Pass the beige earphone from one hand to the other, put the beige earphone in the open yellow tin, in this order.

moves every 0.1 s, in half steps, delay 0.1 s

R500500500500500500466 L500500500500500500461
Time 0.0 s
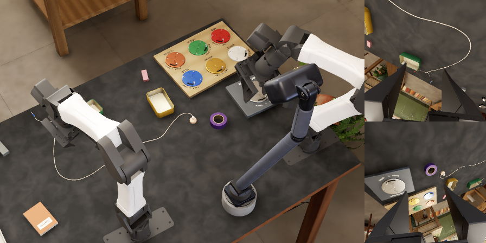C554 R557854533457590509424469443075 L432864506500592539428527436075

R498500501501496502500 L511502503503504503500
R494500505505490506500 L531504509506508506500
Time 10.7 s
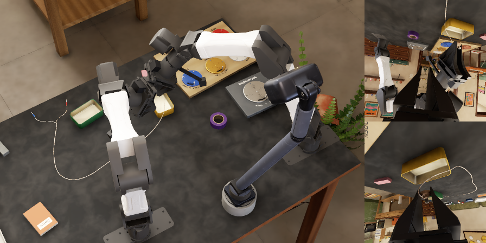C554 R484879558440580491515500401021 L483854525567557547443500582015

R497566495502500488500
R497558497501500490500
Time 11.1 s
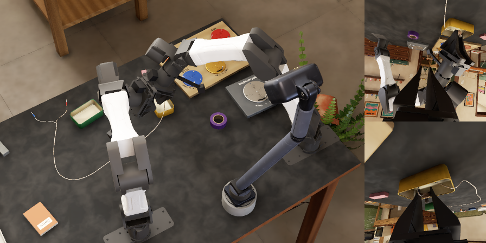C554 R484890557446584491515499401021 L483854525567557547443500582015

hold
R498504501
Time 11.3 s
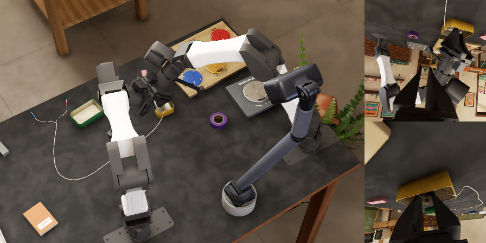C554 R484892556447585492515500401021 L483854525567557547443500582015

hold
R498502501500502500510
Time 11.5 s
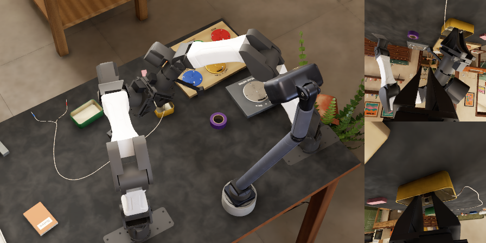C554 R484892556447585492515500401021 L483854525567557547443500582015

R498502501500502500509
hold
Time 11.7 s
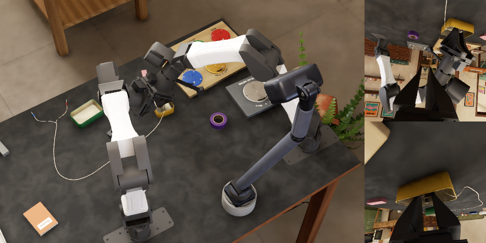C554 R484892556447585492515500401025 L483854525567557547443500582015

R499502502
hold
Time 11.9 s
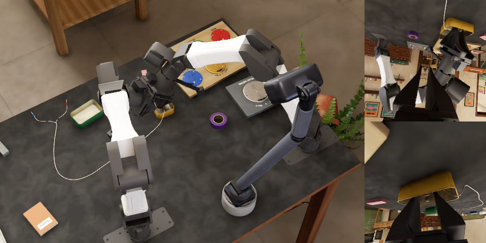C554 R484892556447585492515499401030 L483854525567557547443500582015

hold
R499500502
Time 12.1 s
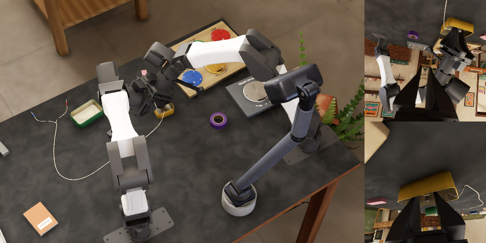C554 R484892556447585492515499401030 L483854525567557547443500582015

R502484501501500502500
R508464502501500504500
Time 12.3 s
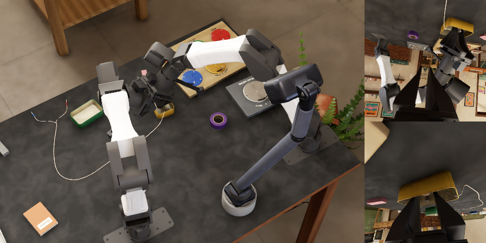C554 R484892557447585492515500401030 L483854525567557547443500582015

R520432504500500508500
R532408504498500514500
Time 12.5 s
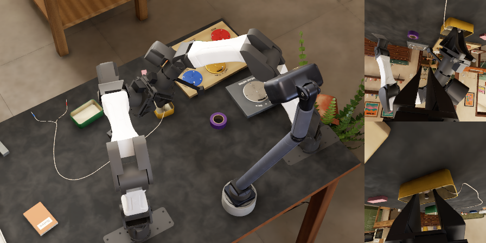C554 R484888557446584492514500401030 L483854525567557547443500582015

R554400508496500522500
R572406509495500530500
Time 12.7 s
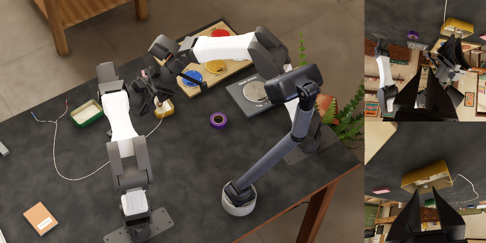C554 R488879558441581492514500401030 L483854525567557547443500582015

R583414510494498534500
R581420508496498534500
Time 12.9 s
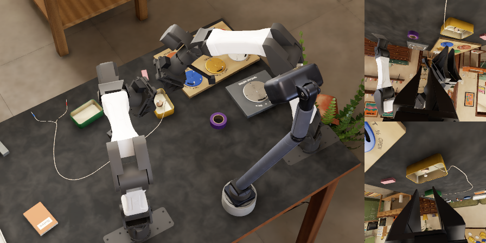C554 R493873559436576491514500401030 L483854525567557547443500582015

R565436507496498528500
R549452504498500520500
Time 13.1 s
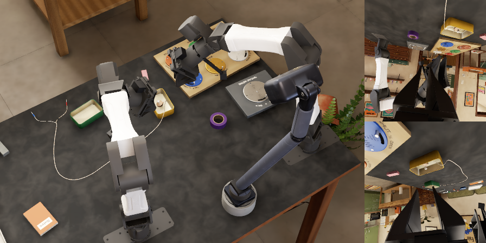C554 R502864560427567489514500401030 L483854525567557547443500582015

R527472502498498512500
hold
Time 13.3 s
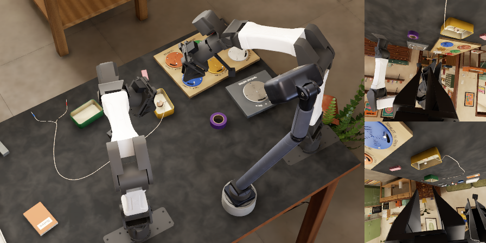C554 R506861560424564489514500401030 L483854525567557547443500582015

hold
R501498498
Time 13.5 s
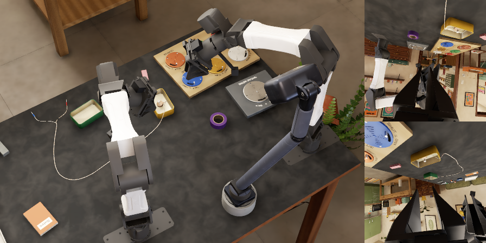C554 R507859560422562488514500401030 L483854525567557547443500582015

hold
hold
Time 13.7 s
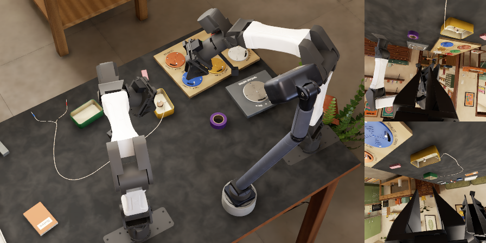C554 R507859560422562489514500401030 L483854525567557547443500582015

hold
hold
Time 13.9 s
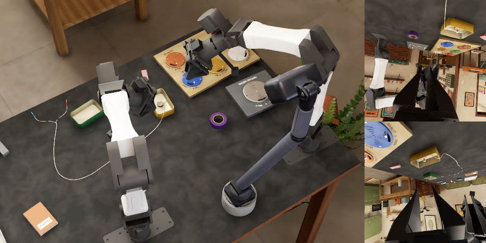C554 R507859560422562488514500401030 L483854525567557547443500582015

hold
hold
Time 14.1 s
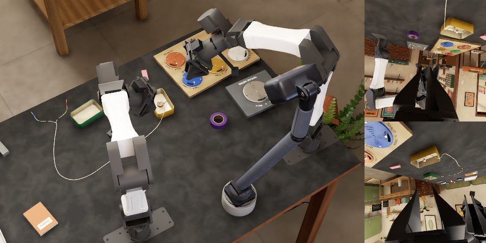C554 R507859560422562488514500401030 L483854525567557547443500582015

hold
hold
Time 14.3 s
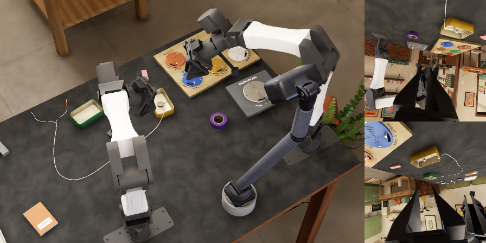C554 R507859560422562488514500401030 L483854525567557547443500582015

hold
hold
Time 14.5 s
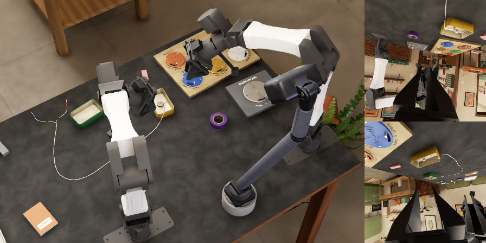C554 R507859560422562488514500401030 L483854525567557547443500582015

hold
hold
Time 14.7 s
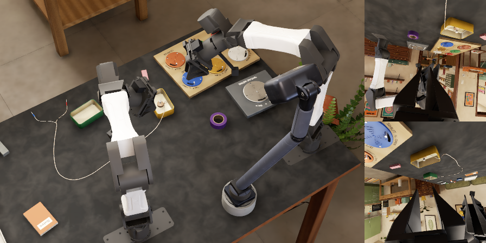C554 R507859560422562488514500401030 L483854525567557547443500582015

hold
hold
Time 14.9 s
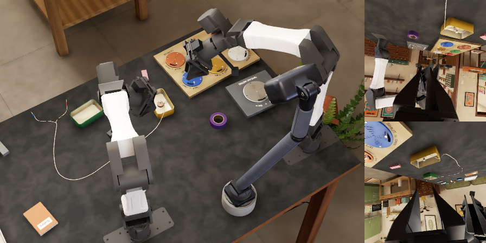C554 R507859560422562488514500401030 L483854525567557547443500582015

hold
hold
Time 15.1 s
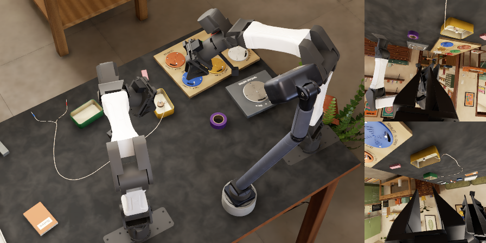C554 R507859560422562488514500401030 L483854525567557547443500582015

hold
hold
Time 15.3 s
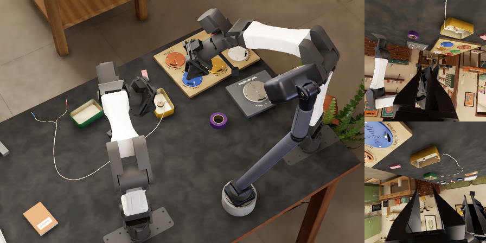C554 R507859560422562488514500401030 L483854525567557547443500582015

done
